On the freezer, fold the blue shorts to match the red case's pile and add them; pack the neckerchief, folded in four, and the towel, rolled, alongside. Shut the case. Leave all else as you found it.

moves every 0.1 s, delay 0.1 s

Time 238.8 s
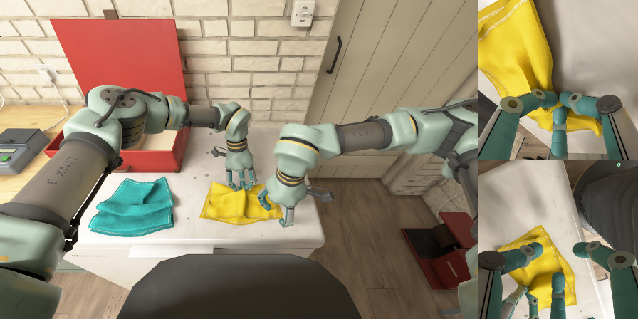C547 R524624317500600499424499436043t500470646i525515647m475515647e593554316 L500640347510595471501529596002t500511644i507495643m493498641e441555326 E500548

hold
R492499500500502499500
R485500501500503499500
R475501502501504500500
R469503504501505500500
R466507505501507500500
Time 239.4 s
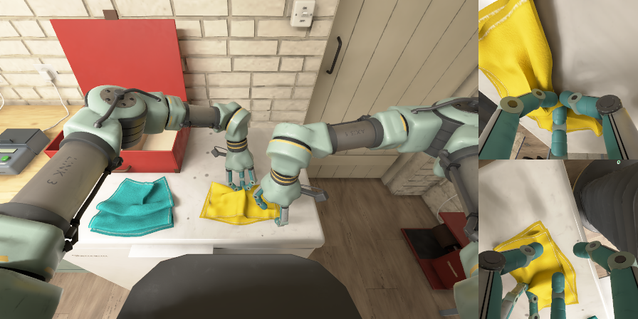C547 R520624318500600499422500438043t500470646i525515647m475515647e589555318 L500640347510595471501529596002t500511644i507495643m493498641e441555326 E500548

R466510506500508500500
R468513506500508500500
R471515506500508500500
R475518506500507500500
R478520505500505500500
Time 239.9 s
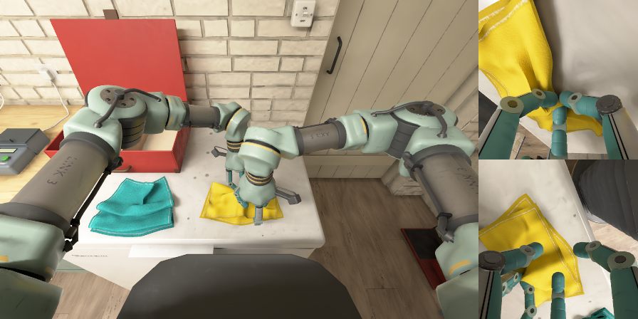C547 R507629321500600500416500446043t500470646i525515647m475515647e576560322 L500640346510595471501529596002t500511644i507495643m493498641e441555326 E500548

R483523505
R486525505
R491523504
R494521502
R497518501
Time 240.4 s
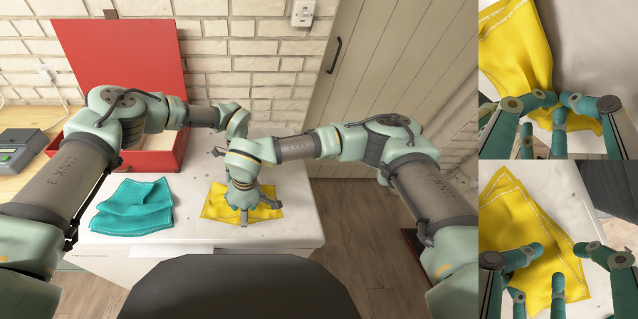C547 R500638323501600499414500450043t500470646i525515647m475515647e569567323 L500640346510595471501529596002t500511644i507495643m493498641e441555326 E500548

R499516500
R499512500
R499509499
hold
Rm499501501
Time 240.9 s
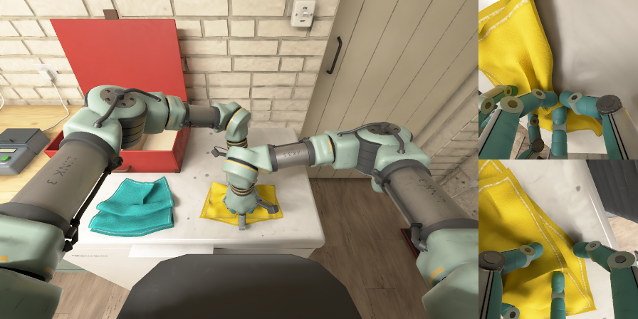C547 R499644324500600499414500450042t500470646i525515647m475514646e568571322 L500640347510595471501529596002t500511644i507495643m493498641e441555326 E500548

R501505499500501500500
Rm498502501
Ri501501500
R500505498500500500500
Rm497502501
hold
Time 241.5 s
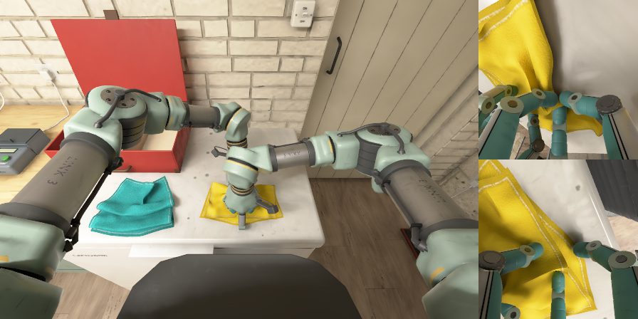C547 R499644325500600500413500450042t500470646i526515646m476514646e568572323 L500640347510595471501529596002t500511644i507495643m493498641e442555326 E500548

Rt500502500i497498500m502499500
R500504499t500509497i488493496m512493496
Rt500516494i480488491m520489491
Rt500516494i480489490m520489490
Rt500513496i485492493m515491493
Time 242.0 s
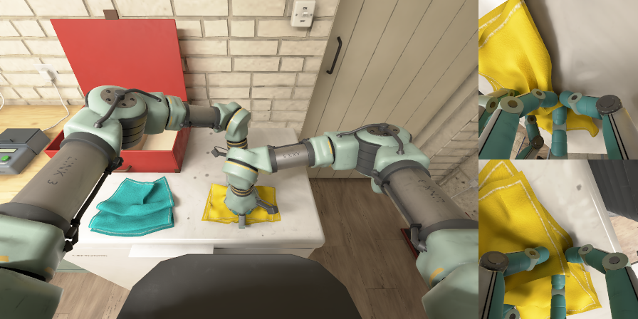C547 R499645324500600500413500450015t500482642i512507641m488507641e568572322 L500640347510595471501529596002t500511644i507495643m493498641e442555326 E500548

Rt500504500i496498500m504497500
Rt500499503i500501503m500501503
Rt500497503i502503503m498502503
R501500499t500497503i502503503m497502503
Rt500495503i504503503m495503503
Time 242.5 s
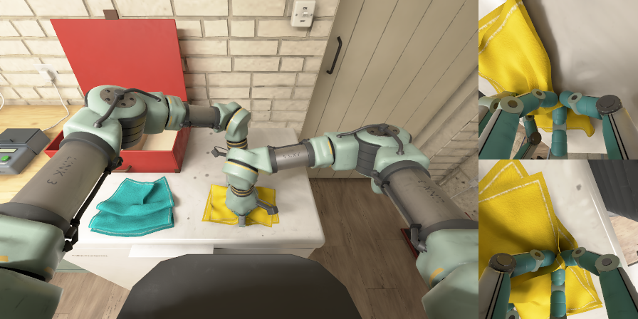C547 R499645324500600500413500450007t500487642i510505642m491505642e568572322 L500640347511595471501529596002t500511644i507495643m493498641e441555326 E500548

Rt500492504i508505504m492505504
Rt500489504i510506504m489506504
R501502500t500489504i510506503m490506504
Rt500489503i510505503m490506503
Rt500490503i509505502m491506503
Rt500490503i508505502m491505503
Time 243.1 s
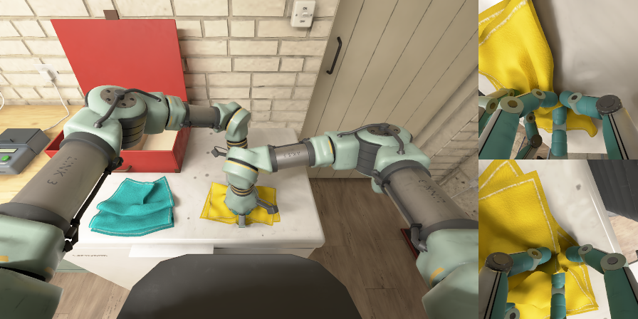C547 R499645325500600500413500450023t500481645i517510645m483510645e568572323 L500640347511595471501529596002t500511644i507495643m493498641e442555326 E500548

Rt500494502i504503502m495503502
Rt500503499i493497498m505497498
Rt500511496i483491493m515491493
Rt500518492i475487486m524486486
Rt500518491i477487484m523486485
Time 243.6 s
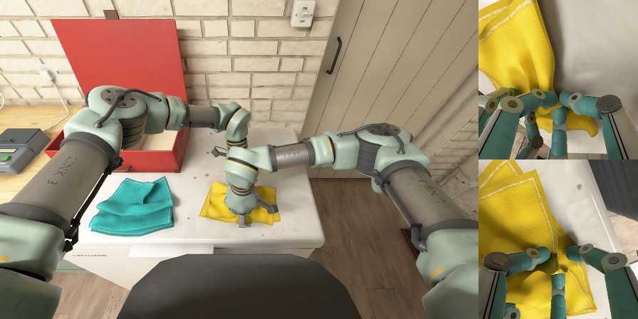C547 R499645325500600500413500450019t500482644i515508644m485509643e568572323 L500640347510595471501529596002t500511644i507495643m493498641e442555326 E500548

R500500499t500512495i484492490m516491490
Rt500507498i488495494m512494494
Rt500505499i491496496m509496496
Rt500507497i488494493m512494493
Rt500507498i489495495m510495495
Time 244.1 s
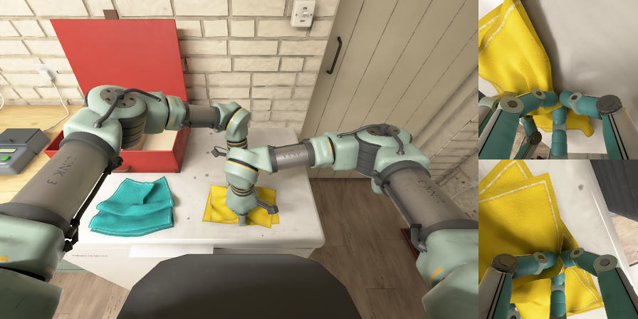C547 R499645325500600500413500450003t500489642i508503641m492504641e568572322 L500640347510595471501529596002t500511644i507495643m493498641e441555326 E500548

R500501500t500511495i485492490m515492491
Rt500512494i484492489m516491489
R500501500t500516491i479489484m521488485
Rt500517490i478488483m522488483
R500501500
Rm523487483
R500501500
R500501501
hold
Ri477488482
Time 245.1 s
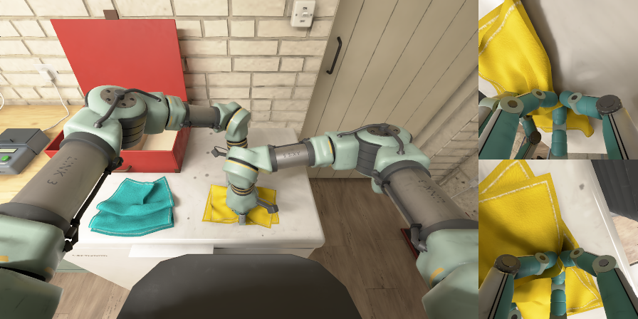C547 R499645325500600500413500450001t500491642i507503642m492504642e568572322 L500640347510595471501529596002t500511644i507495643m493498641e441555326 E500548

hold
R500501500
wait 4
R500499499
R500495499
R500492499501500500500 L500497499
R500490498503500501500 L500493499
R500488497505500502500t500517489i477488482m523487482 L500487499
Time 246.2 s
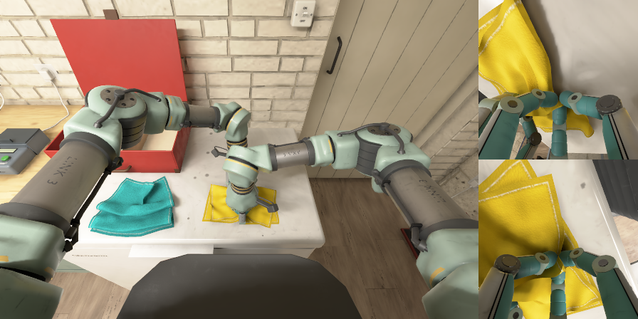C547 R499644325500600500413500450001t500491643i507503642m492504642e568571322 L500640347510595471501529596002t500511644i507495643m493498641e442555326 E500548

R500486496507500503500 L500482499
R500483496508500504500e510490500 L500477499501500500500
R500480496509500505500e510488500 L500475499502500501500
R500477496508500504500 L499473499503500501500
R500475496 L499473499503500501500
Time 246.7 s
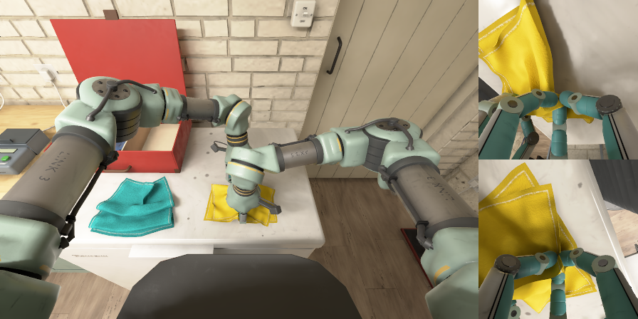C547 R499639325496599509413501450001t500490643i507503642m492504642e571568322 L500634347510595472501528596002t500511644i507495643m493498641e440550326 E500548

R500473498 L499472499503500501500
R500472498 L499472499503500501500
R500471498 L500472499503500501500
R500469498 L500473499503500501500
R500467498 L500472499503500501500
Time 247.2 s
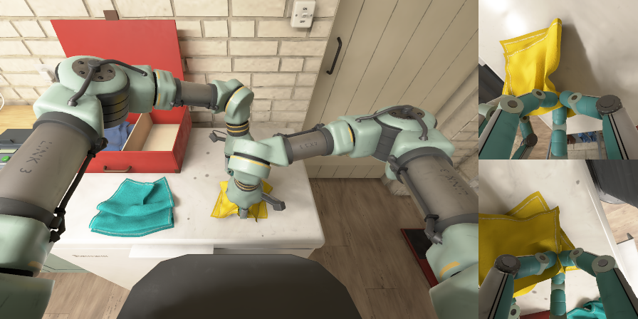C547 R499629324494599514413501450001t500490643i507503642m492504642e572561323 L500623347509597476501524597002t500511644i507495643m493498641e439542325 E500548

R500465498 L500472499503500501500
R499465498 L500472498503500501500
R499465498 L500474498503500501500
R499468498 L499477498503500501500
R500473499 L499481499
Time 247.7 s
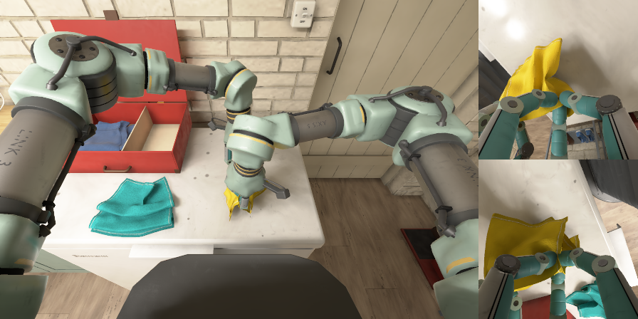C547 R499615324494599513413501450001t500490643i507503642m492504642e572552324 L500613347508598480500520598002t500511644i507495643m493498641e438534324 E500548

R500481499 L499487499502500500500
R500489499
hold
hold
hold
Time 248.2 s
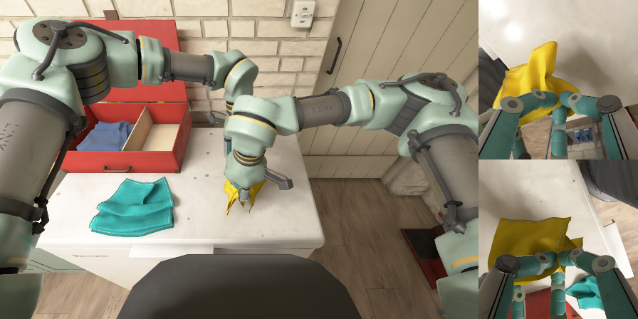C547 R499608324494599513413501450001t500490643i507503642m492504642e572547324 L500608347507598483500517598002t500511644i507495643m493498641e437530323 E500548

hold
hold
hold
hold
hold
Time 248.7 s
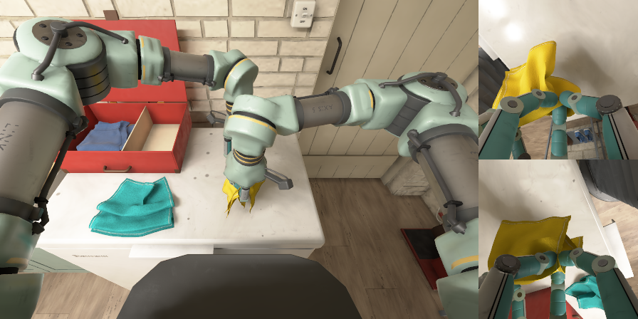C547 R499608324494599513413501450001t500490643i507503642m492504642e572547324 L500608347507598483500517598002t500511644i507495643m493498641e437530323 E500548

hold
hold
hold
hold
hold
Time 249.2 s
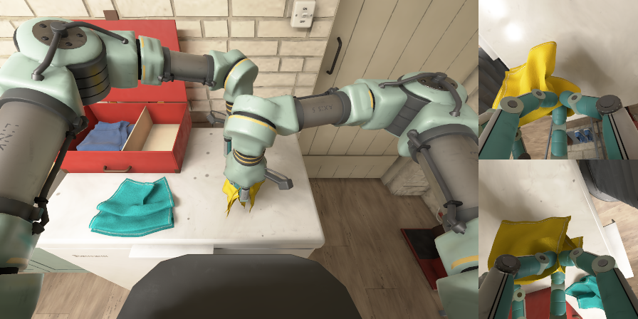C547 R499608324494599513413501450001t500490643i507503642m492504642e572547324 L500608347507598483500517598002t500511644i507495643m493498641e437530323 E500548

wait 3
R507498499501500493500 L507498499500500497500
R516498499501501486500 L516498499500500494500
R526498499500501481500 L526499498500499490500
R532499498500502479500 L533500498501499487500
R535501498500502478500 L536501498501498484500
R535502498500502477500 L536503498501498481500
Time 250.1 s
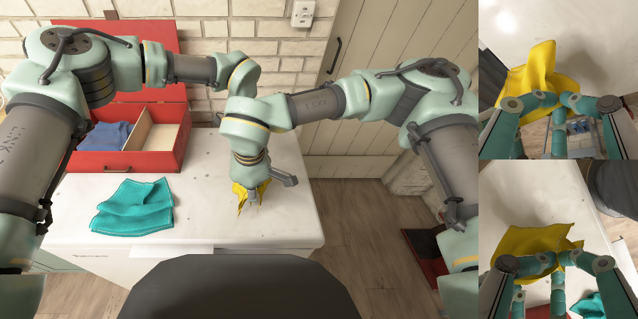C547 R507608324511598514414516451001t500490643i507503642m492504642e569541324 L507608347516597483501517599002t500511644i507495643m493498641e438533324 E500548

R532504499500502477500 L532503499500498480500
R527504499500501478500 L526505499500498480500
R520506499500501479500 L519506499500498480500
R513507499500501480500 L513508498501498481500
R507512499500501484500 L506512498501499484500
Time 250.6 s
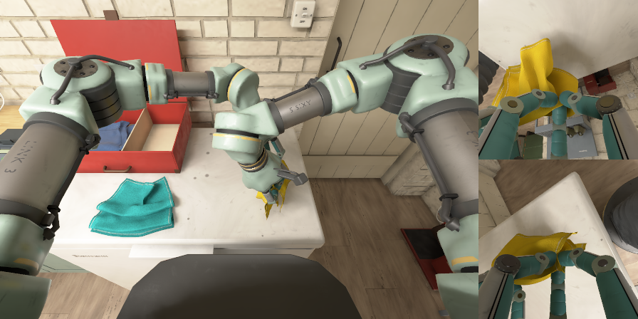C547 R520610324541590513423542453001t500491643i507503642m492504642e562534324 L521610347542589484503516599002t500511644i507495643m493498641e434544325 E500548

R502517498501501488500 L502518498501499488500
R498524498501501492500 L498524499500499492500
R495527499 L495527499500499495500
R489524499500500497500 L489523499500500497500
R482518499 L482518499
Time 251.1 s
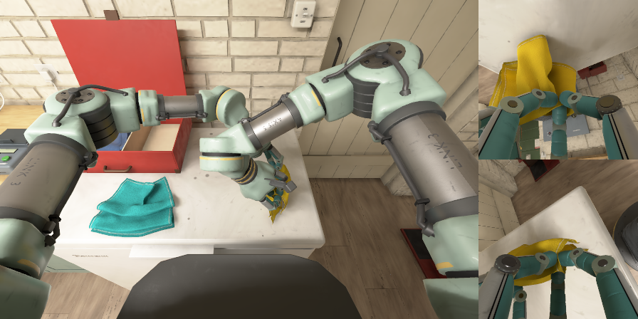C547 R522617324556582513430555454001t500491643i507503642m492504642e551538325 L522617347556581485504515599002t500511644i507495643m493498641e428556324 E500548

R474513498 L474513498
R469510498 L469510498
R467509498 L467509498
R469508499 L469508499
R472508499 L472508499
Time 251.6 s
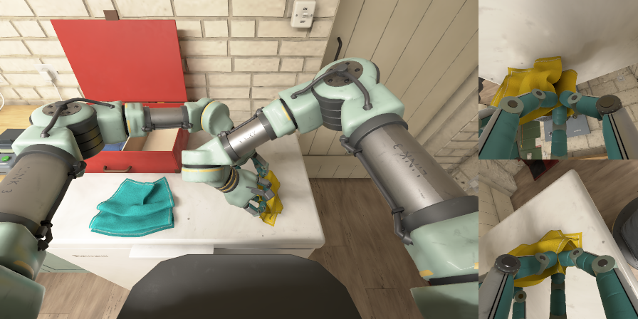C547 R512624324558581513431556454001t500491643i507503642m492504642e540544325 L512624347557581485505515599002t500511644i507495643m493498641e419560322 E500548

R475508499 L475507499
R479506499 L479506499
R484504499 L484504499
R490502499 L490502499
hold
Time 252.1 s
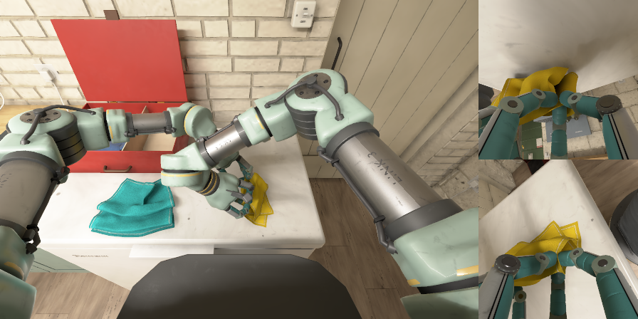C547 R502627324558581513431556454001t500491643i507503642m492504642e530547323 L502627347557580485505515599002t500511644i507495643m493498641e411562319 E500548

R500499498500500501500
hold
hold
R501499499
hold
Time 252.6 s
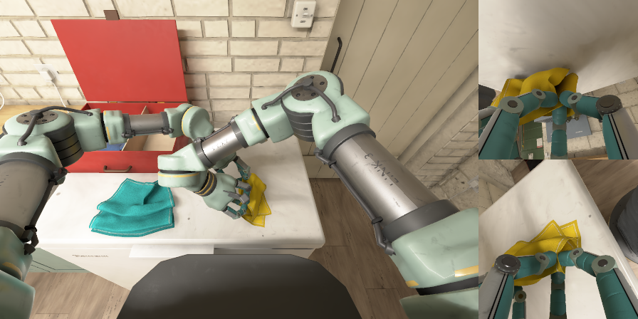C547 R500628324557581513431556454001t500491643i507503642m492504642e529548323 L501628347557581485505515599002t500511644i507495643m493498641e410562319 E500548

hold
L502499499
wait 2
R498500498 L499500499
R495501497 L496501499
R491503497 L491503499
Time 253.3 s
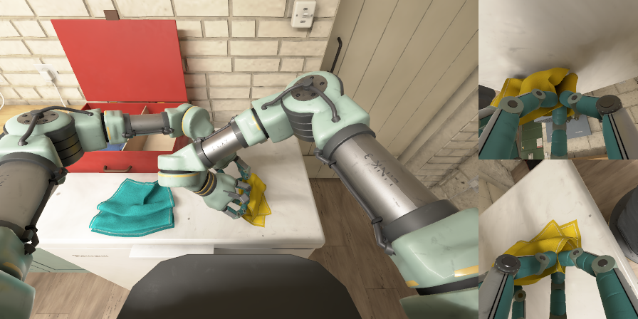C547 R500628324557581513431556454001t500491643i507503642m492504642e529548323 L501628347557581485505515599002t500511644i507495643m493498641e410562319 E500548

R489505498 L488505499
R487506499 L486506499
R486508499 L486507499
R485509499 L486508500
R486510499 L486510499500500501500
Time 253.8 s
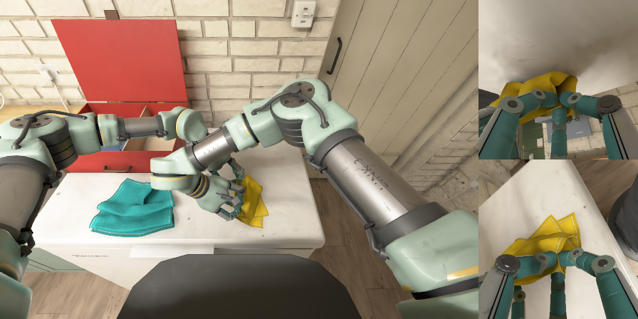C547 R496630324557581513431556454001t500491643i507503642m492504642e524550322 L496630347557580485505515599002t500511644i507495643m493498641e407563317 E500548

R486510499 L486511499
R487511499500500501500 L486511499
R487511499 L487511499501500501500
R487511499500500502500 L487511499501500502500
R487511499501500503500 L487511499500500503500
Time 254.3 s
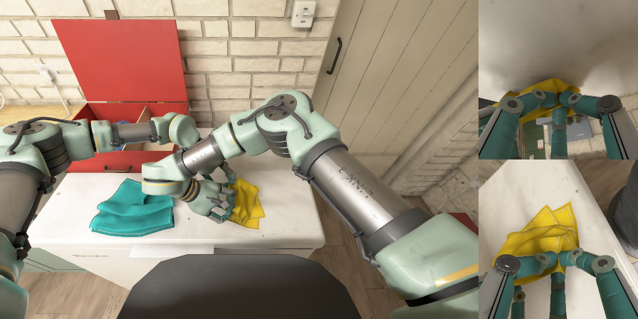C547 R489635324557581512431555454001t500491643i507503642m492504642e518555320 L490635347557581485505515599002t500511644i507495643m493498641e403566315 E500548

R487511498501499504500 L487511499500500504500
R487510498500499505500 L487510499500500504500
R488509499500499505500 L488509499500500505500
R490507499500500505500 L490508499
R493506499 L493506499500500504500
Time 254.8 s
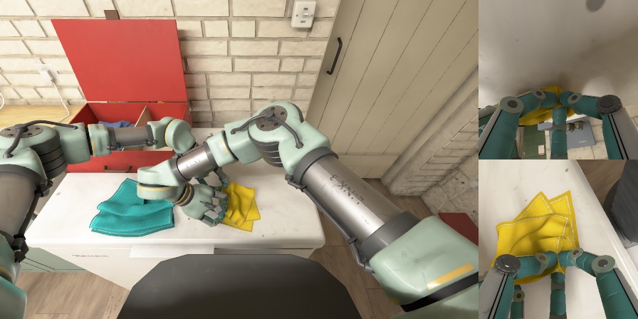C547 R484640324552584513428552453001t500490643i507503642m492504642e516559318 L484640347553584485504515599002t500511644i507495643m493498641e402566314 E500548

R496503499 L496503499
hold
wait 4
R502498498
hold
hold
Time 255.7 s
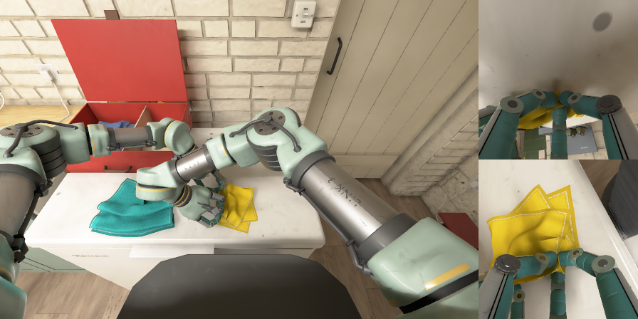C547 R481642324550586513427550454001t500490643i507503642m492504642e515561318 L482642348550585485504515599002t500511644i507495643m493498641e402566314 E500548

hold
Rm523487482 Lm522511484
Rt500509495i486493490m515492490 Lt500489493i485509489m514506492
Rt500493501i503503500m497502500 Lt500505500i503499499m496496501
Rt500482504i516511504m484510504 Lt500517502i516492503m484489505
Rt500480504i519513504m482511504 Lt500519503i518490504m481487506
Rm484510504 Li517491504m482488505
Rt500495501i508504502m493504502 Lt500505501i508496502m492495502
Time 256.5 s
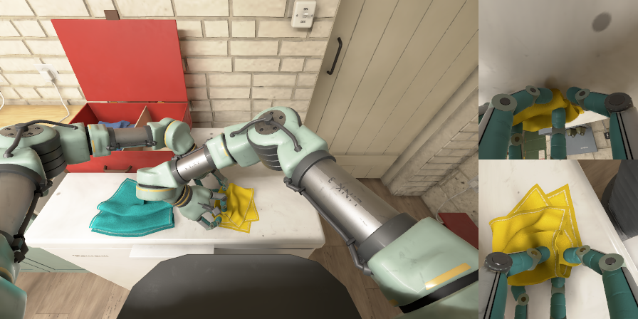C547 R482642324550586513427550454028t500476646i518510645m482510645e515561318 L482642348550585485504515599028t500524645i518490645m482490645e402566314 E500548

Ri502501501 Li502499500m498499500
hold
L501498499
L500498499
R500498498
L499498500
R499497498 L499497500
R499497498 L499497500
